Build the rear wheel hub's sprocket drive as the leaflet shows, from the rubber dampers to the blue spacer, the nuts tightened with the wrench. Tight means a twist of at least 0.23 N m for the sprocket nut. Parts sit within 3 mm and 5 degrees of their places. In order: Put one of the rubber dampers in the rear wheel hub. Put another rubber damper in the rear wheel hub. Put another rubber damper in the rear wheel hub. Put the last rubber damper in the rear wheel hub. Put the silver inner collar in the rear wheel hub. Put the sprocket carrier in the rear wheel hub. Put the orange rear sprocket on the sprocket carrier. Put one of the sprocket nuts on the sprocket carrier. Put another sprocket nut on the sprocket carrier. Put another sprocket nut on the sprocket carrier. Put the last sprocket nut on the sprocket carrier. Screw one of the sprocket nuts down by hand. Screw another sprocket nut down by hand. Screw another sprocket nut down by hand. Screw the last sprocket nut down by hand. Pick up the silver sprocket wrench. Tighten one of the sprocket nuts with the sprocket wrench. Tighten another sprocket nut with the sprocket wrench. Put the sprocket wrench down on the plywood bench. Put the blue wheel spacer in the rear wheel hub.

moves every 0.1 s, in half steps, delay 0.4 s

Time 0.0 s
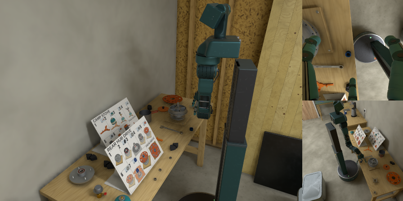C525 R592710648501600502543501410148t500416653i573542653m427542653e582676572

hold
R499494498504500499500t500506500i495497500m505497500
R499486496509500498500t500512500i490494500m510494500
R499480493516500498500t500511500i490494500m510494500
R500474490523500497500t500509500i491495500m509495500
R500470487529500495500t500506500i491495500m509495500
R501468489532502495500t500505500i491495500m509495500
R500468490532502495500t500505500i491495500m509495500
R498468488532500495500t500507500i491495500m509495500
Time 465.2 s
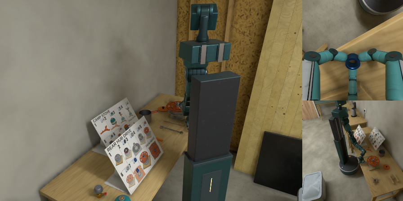C525 R576751635500600500400500498027t500478637i519511637m482511638e557670573

R500500500m510494494
hold
Rt500507496
hold
R500498500
R500486500
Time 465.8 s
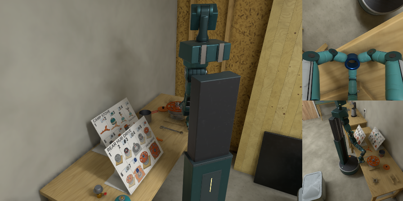C525 R576751635500600500400500499025t500478635i518510635m483510636e557670573

R500470500
R500452502504496498500
R499438504508492497500
R497434508514484496500
R496434515520476495500
R494440517521474493500
R492448519523474491500
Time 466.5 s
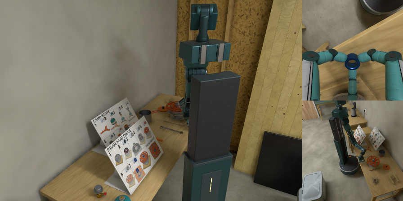C525 R576741636501600503400501496025t500478635i518510635m483510636e557673568

R491454521523472491500
R489456522521472491500
R485454526519470490500
R482452531517470490500
R479450539513468490500
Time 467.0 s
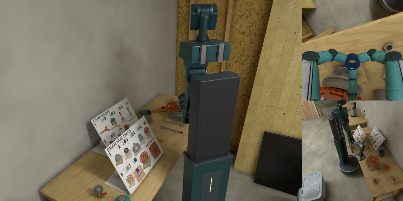C525 R575725641505597524404511473025t500478635i518510635m483510636e556677557

R478450549509466489500
R480454563502466488500
R481460571498468488500
R481466575493468491500
R481472573489466491500
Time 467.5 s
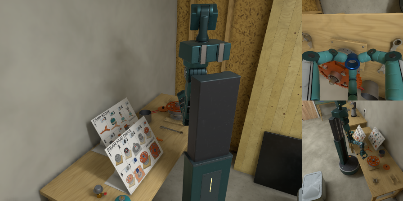C525 R570712651505592538418525448025t500478635i518510635m483510636e555677556

R482476563485468494500
R481480555483470494500
R477482543481472494500
R472484534479472495500
R469488528477472497500
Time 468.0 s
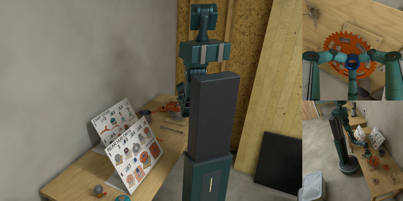C525 R564703670502595531441526424025t500478635i518510635m483510636e555669575

R470496520478474499500
R472508514478476499500
R473518510480478499500
R483528506488486500500
R492530503494494501500
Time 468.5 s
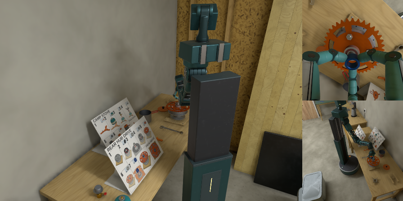C525 R557700679500599511465510407025t500478635i518510635m483510636e553657592

R498520500
hold
hold
hold
Ri490493493
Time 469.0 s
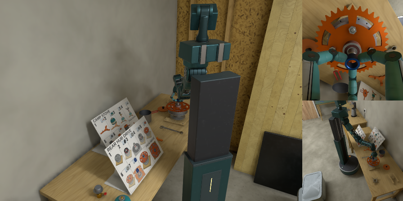C525 R553707680500600499476500403025t500478635i518510635m483510636e552651598

R498502500i490493493
R498504500502498502500i490493493
R500506500i490493493
R502508500500500500500i490493493
R500510500i490493493
R500510500i490493493m509494494
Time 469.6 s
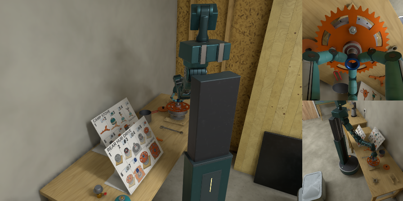C525 R553707680500600500476500403025t500478635i518510635m483510636e552652597

R500510500i490492493m509494494
R500510500i490492493m509494494
R500510498i490492493m509494494
R500508500i490492493m509494494
R500510500i490492493m509494494
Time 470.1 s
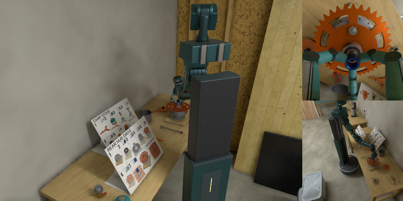C525 R553709680500600500476500403025t500478635i518510635m483510636e552652597

R500510500i490492493m509494494
R500510500i490492493m509494494
R500508500i490492493m509494494
R500508500i490492493m509494494
R500510500i490492493m509494494
